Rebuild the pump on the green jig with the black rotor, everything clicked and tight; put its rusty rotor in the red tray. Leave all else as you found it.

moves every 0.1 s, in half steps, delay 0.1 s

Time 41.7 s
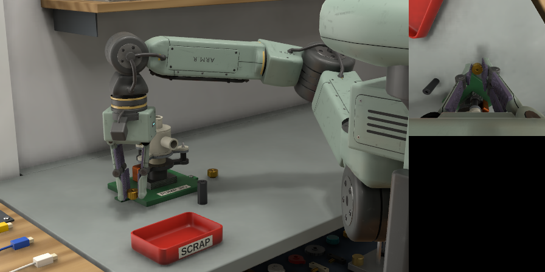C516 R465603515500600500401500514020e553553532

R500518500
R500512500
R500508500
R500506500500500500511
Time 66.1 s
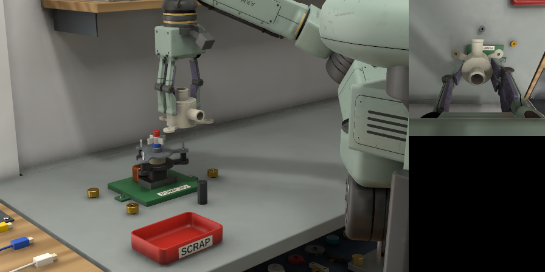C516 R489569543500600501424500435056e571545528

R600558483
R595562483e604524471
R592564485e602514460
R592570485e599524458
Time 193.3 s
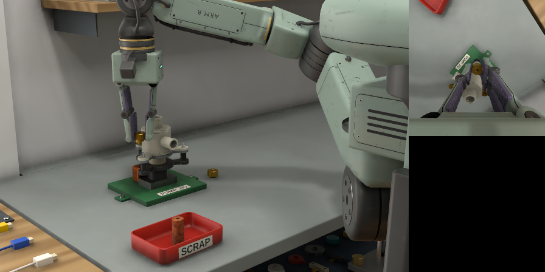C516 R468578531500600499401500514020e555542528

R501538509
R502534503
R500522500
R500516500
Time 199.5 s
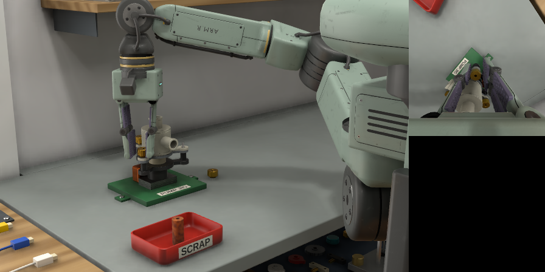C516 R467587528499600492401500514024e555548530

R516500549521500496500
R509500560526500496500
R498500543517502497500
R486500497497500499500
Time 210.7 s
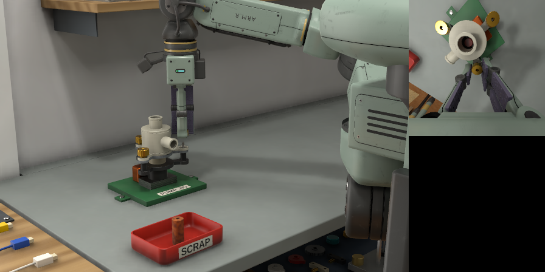C516 R487583549500600500500500600020e571543527

R501516502
R501510502
R500506500
R500502500
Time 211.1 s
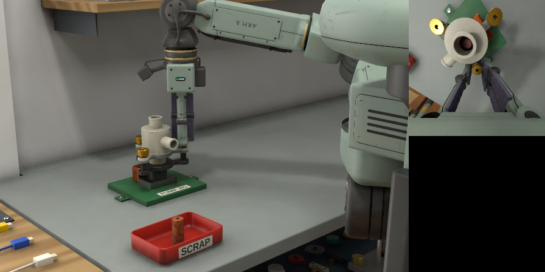C516 R487586549500600500500500600020e572544528

hold
hold
R500500500500500500510
R500500500500500500504
hold
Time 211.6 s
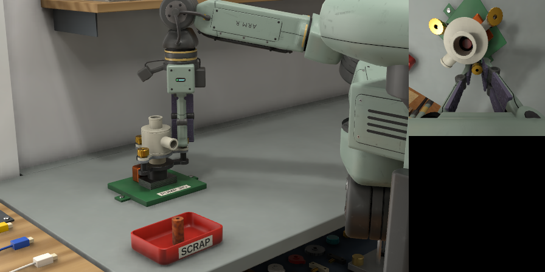C516 R487586549500600500500500600022e572544528

hold
R514500496500500493500
R538500493501500483500
R543498497500500481500
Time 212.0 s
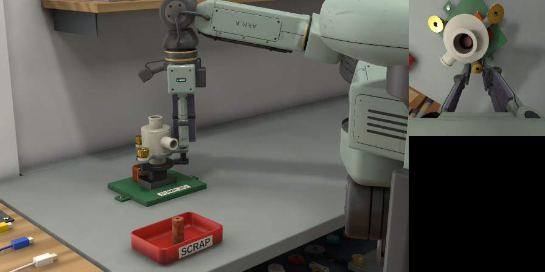C516 R488586549503600500500500600025e572544528

R528498507500500488500
R492500510498500504500
R451502509499500522500
R441504499500500526500
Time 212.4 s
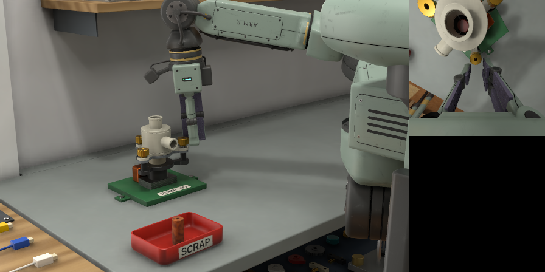C516 R491586550506600500500500600024e573543527

R460502489
R506500487501500497500
R550498490501500478500
R560496498500500474500
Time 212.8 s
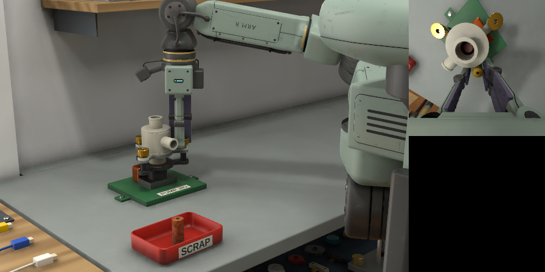C516 R488587549503600501500499600026e573544527

R540498508498500482500
R496498512498500501500
R452502511499500522500
R442502498500500526500
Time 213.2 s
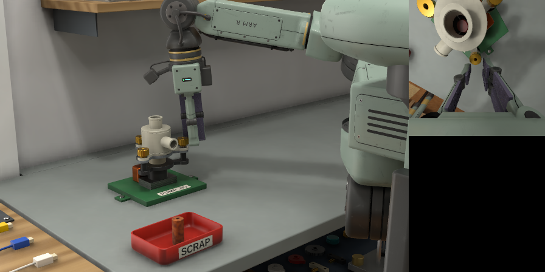C516 R491586550506600500500500600024e573543527

R462502488
R506502487501500497500
R550498490501500478500
R562498497500500474500
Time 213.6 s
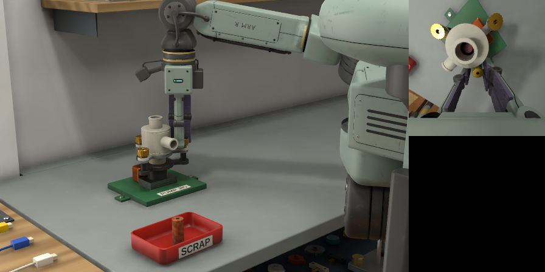C516 R487587549500600500500500600025e572545528

R537498507499500484500
R495500510498500501500
R452502511499500522500
R442502498500500526500
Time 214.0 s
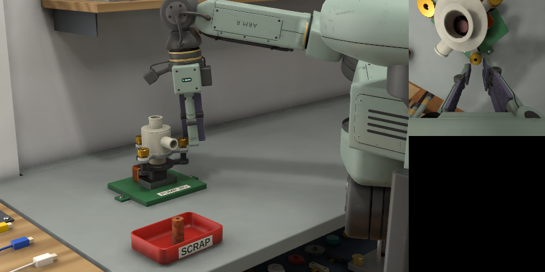C516 R491586550506600500500500600024e573543527

R465500489
R506500487501500497500
R549498491501500478500
R558498499499500475500
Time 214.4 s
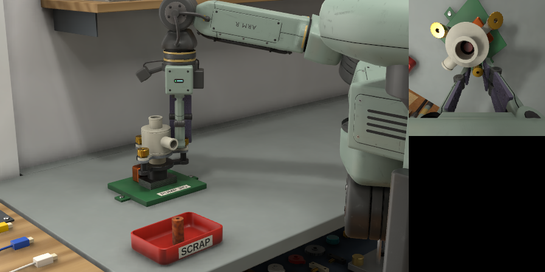C516 R486587549500600501500499600025e572545528

R540498508498500482500
R497500511498500501500
R451502509499500522500
R441502499500500526500
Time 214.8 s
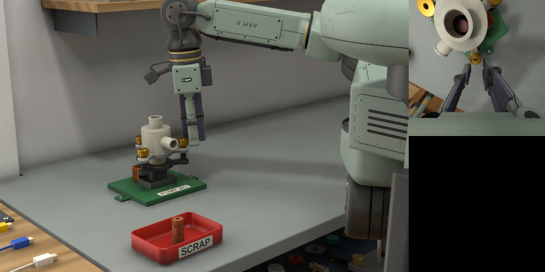C516 R491586550506600500500500600024e573543527

R465502489
R508500486501500497500
R550498490501500478500
R560496498500500474500
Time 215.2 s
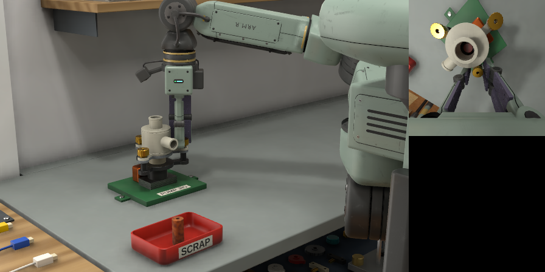C516 R487587549500600500500500600025e572545528

R537498507499500484500
R496500512498500501500
R452502511499500522500
R442502498500500526500
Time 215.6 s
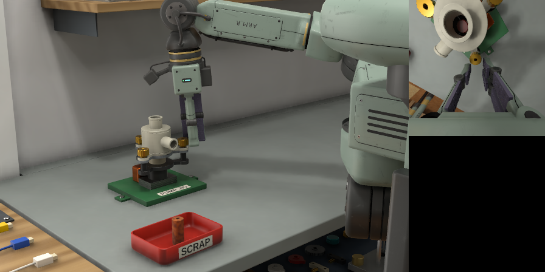C516 R491587550507600500500500600025e573543527

R463502490502500518500
R506500487501500497500
R550498490501500478500
R560496498499500472500
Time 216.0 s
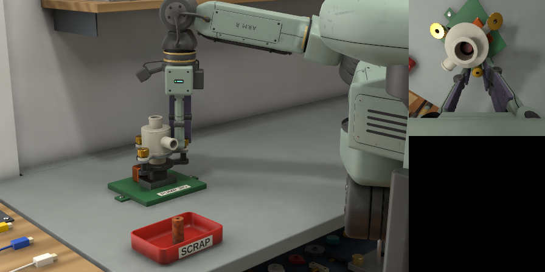C516 R486587549500600501500499600025e572545528

R539498506
R495500510498500501500
R454502509499500522500
R442502498500500526500
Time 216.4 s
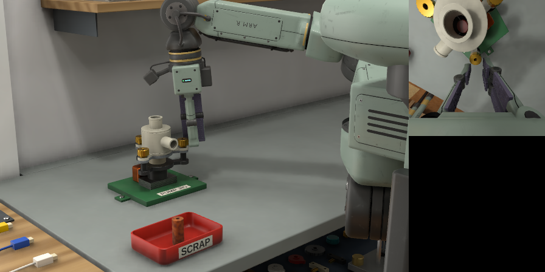C516 R489587550504600500500500600026e572544528

R463502490
R504500488501500497500
R550498490501500478500
R560496498500500474500
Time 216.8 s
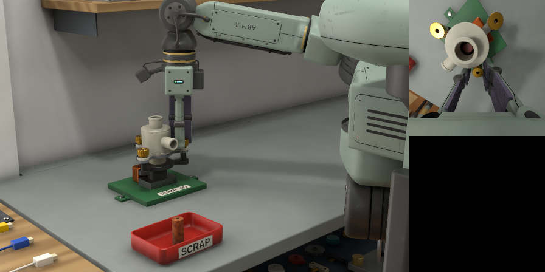C516 R486587549500600500500500600025e572545528

R540496508498500482500
R496498512498500501500
R451504509499500522500
R442504498500500526500
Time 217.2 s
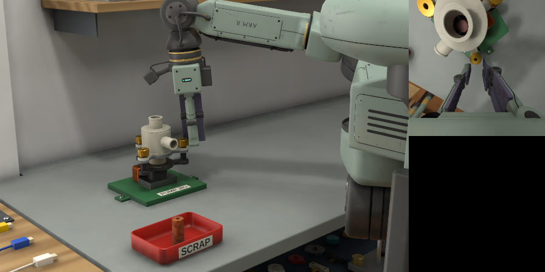C516 R491587550507600500500500600024e573543527

R463502490502500518500
R494502490500500504500
R514500496500500496500
R517500501500500493500
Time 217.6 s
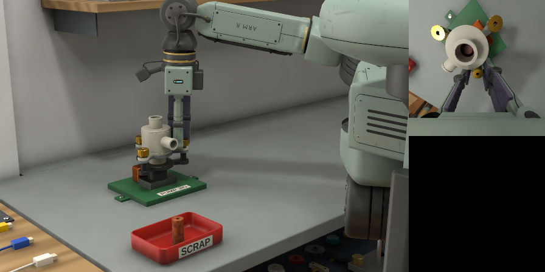C516 R485587549497600500500500600025e573545528

hold
hold
hold
R526498496499500487500
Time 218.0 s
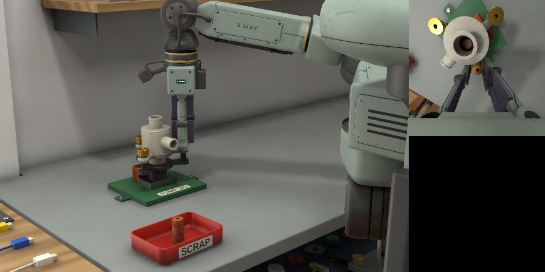C516 R487587549500600500500500600024e573545528

R545496493498500478500
R539496502500500481500
R514498510499500494500
R471502511499500514500
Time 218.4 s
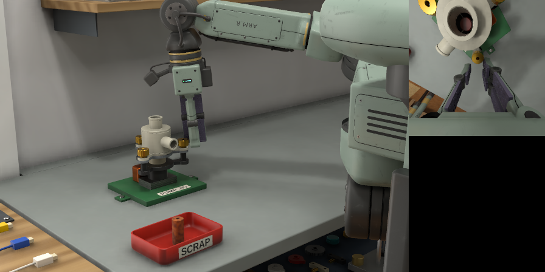C516 R493586549510600500500500600024e573543527

R441504503500500526500
R452502490499500522500
R481500488501502509500
R529500489502500487500
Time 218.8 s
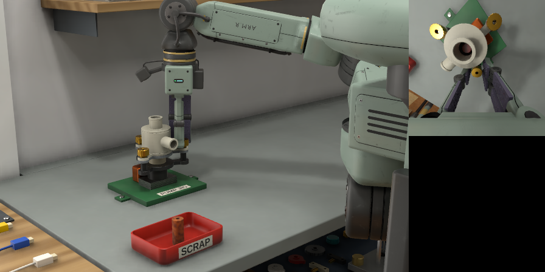C516 R485587549497600499500501600025e572546528

R561498493500500474500
R551496503500500477500
R527498509498500489500
R476500510497500511500
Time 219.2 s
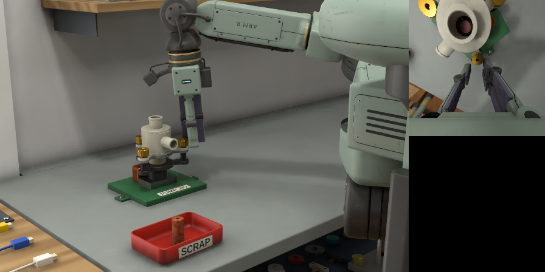C516 R493587549509600501500499600024e573543527

R441504503499500524500
R450502491499500522500
R474500488502502511500
R529500489500502488500
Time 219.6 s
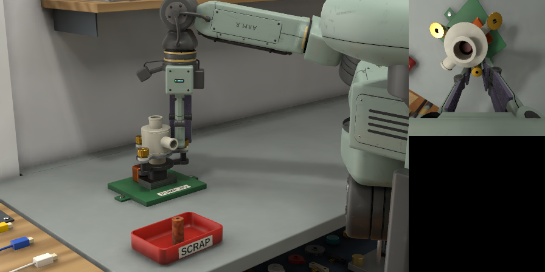C516 R485587549497600500500500600025e572545528

R560498494500500474500
R553498502500500477500
R522498510499500491500
R476500510497500511500
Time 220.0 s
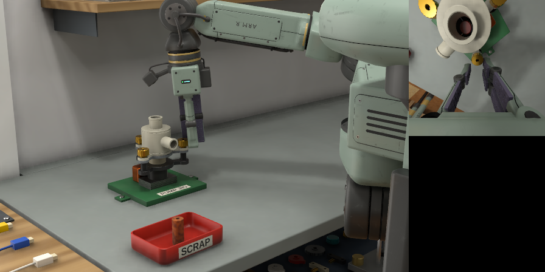C516 R492587549509600501500499600024e573543527

R442502505500500526500
R450502491499500522500
R478500488
R528500488500500488500
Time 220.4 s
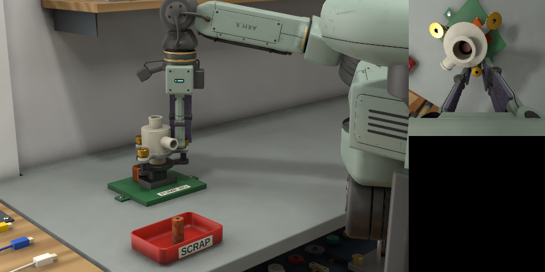C516 R485587549497600500500500600025e572546528

R560498494500500474500
R555498501499500475500
R525498510499500491500
R476500510500500512500
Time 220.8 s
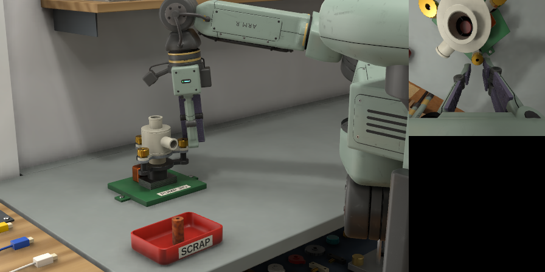C516 R493587549509600500500500600024e573543527

R442502505500502526500
R452502490499500522500
R459502483501500513500
R490500483501500494500
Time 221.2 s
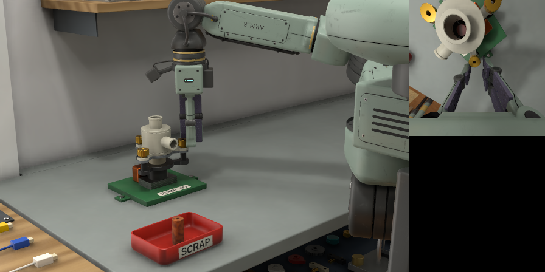C516 R491587550500600500500500600024e575545528

R520500487500500481500
R525498499499500484500
R514498510498502497500
R475500509498502515500
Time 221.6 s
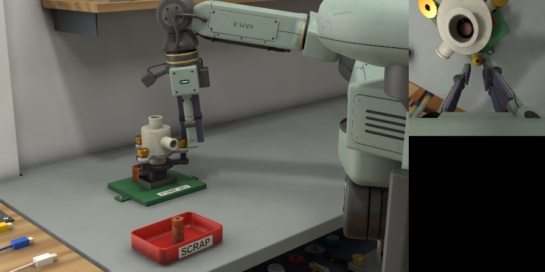C516 R492587549511599501499499600025e572543527

R444502504499500529500
R450502491500500523500
R459502483501500513500
R491500485501500494500
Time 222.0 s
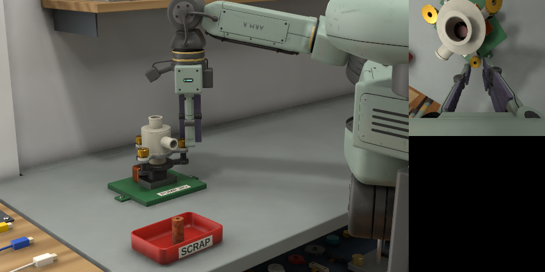C516 R487587549498600500500500600024e574545528

R543502494501502476500
R549498503499500479500
R527498509498500492500
R477500509497500511500
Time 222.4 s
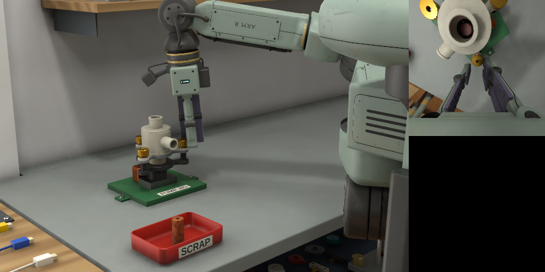C516 R492587549509600501499499600024e572543527

R444504504500502526500
R450504491499502522500
R460502485501500513500
R491500485501500494500
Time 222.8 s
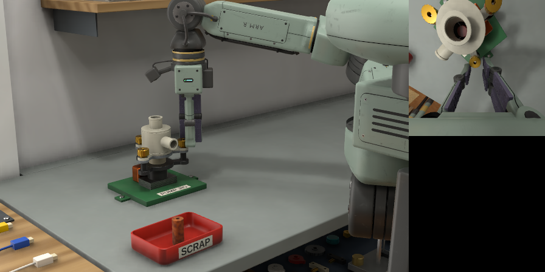C516 R490587550501600500500500600024e574545528

R520500487501500483500
R525498499499500484500
R515500509499500494500
R475500509499500514500
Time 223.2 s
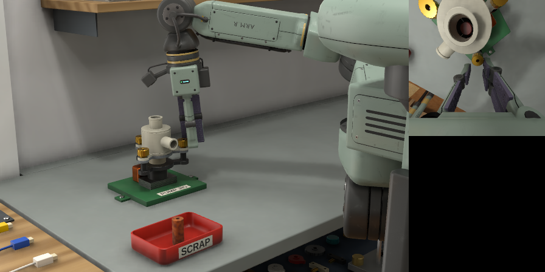C516 R492587549510599500499500600024e572543527

R442502505501502528500
R450502491500500523500
R480502487501500509500
R528500488500500488500
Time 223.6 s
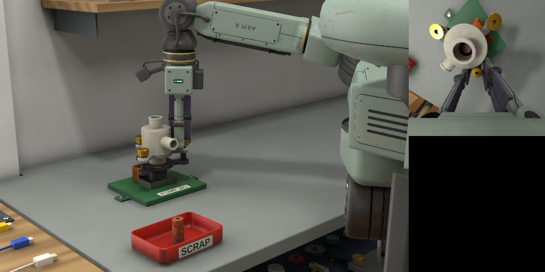C516 R485587549497600500500500600025e572546528

R561498493499502472500
R555496501499502475500
R525498510498500489500
R476500510498500513500
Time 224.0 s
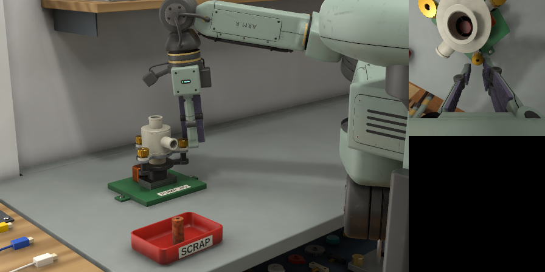C516 R492587549509600500500500600024e573543527

R442504505500500526500
R450502491499500522500
R457502484
R468500489501500506500
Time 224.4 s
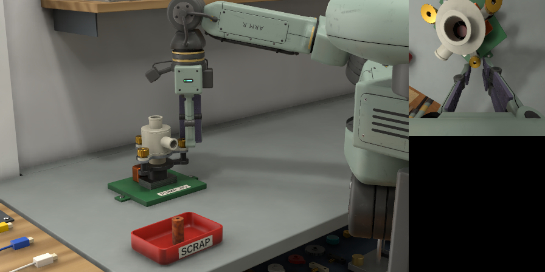C516 R490587550501600499500501600024e574546528

R475500494502500503500
R476500499500500504500
hold
hold
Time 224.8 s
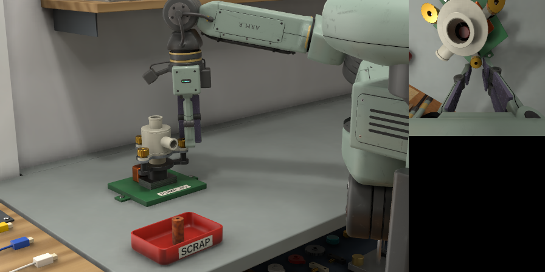C516 R490587550504600500499500600024e573545528

hold
hold
hold
R526498493500502488500
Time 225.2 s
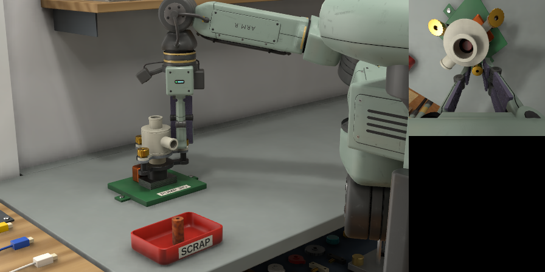C516 R486587549500600500499500600025e572545528

R547498492501502478500
R540498501500500481500
R517498508499500494500
R473500510498500513500
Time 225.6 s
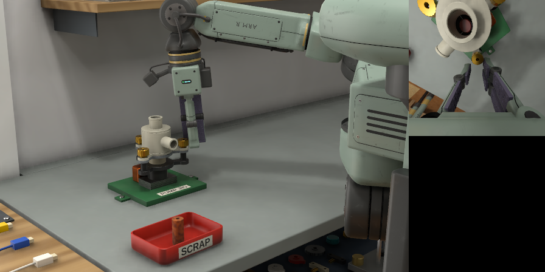C516 R493587549510600500500500600024e573543527

R442502505500500526500
R451502493499500522500
R460502485501500513500
R491500485501500494500
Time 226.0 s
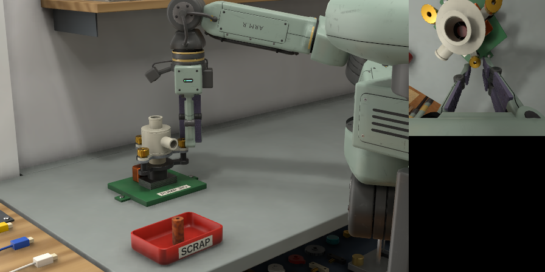C516 R490587550501600499500501600024e574546528

R520498487501500483500
R525498499499500484500
R517498508499502494500
R484500505499502510500
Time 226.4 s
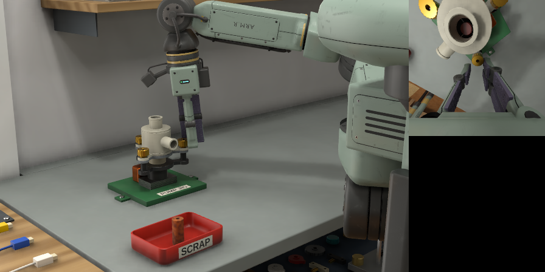C516 R492587549510599500499500600025e572543527

R458502497501500521500
R464502494501500516500
R486500497500500507500
hold
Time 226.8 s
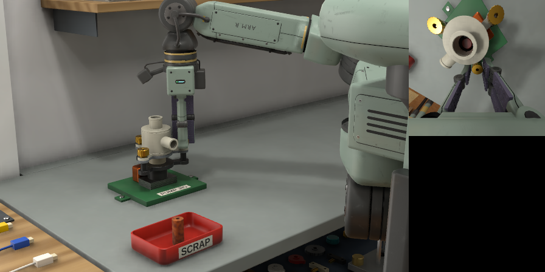C516 R487587549501600500500500600024e572545528

R500500500498500501476
hold
R500500500500500500500
hold
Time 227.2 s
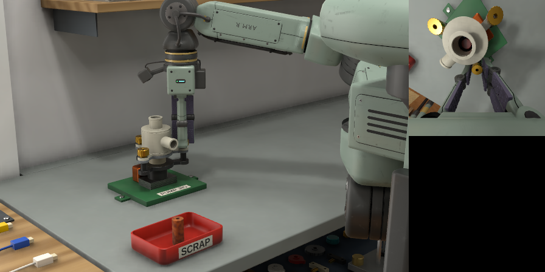C516 R487587549500600500500500600021e572545528

hold
hold
R500500500500502500500
R500502500500516500500
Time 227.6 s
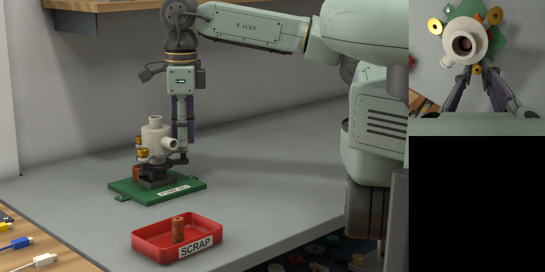C516 R487587549500600500500500600020e572545528

R500502500500530500500
R500502500500536500500
R500502500500532500500
R500500500500520500500
